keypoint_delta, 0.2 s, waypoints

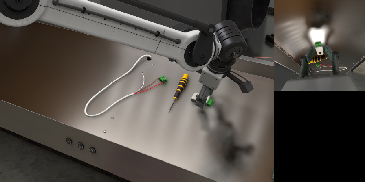R 186 630 1129, -10 88 47, -51 36 -78, 42. Camera 1560, 0 47 88, 100 1 0

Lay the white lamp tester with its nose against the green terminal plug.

R500504502497503497502499504
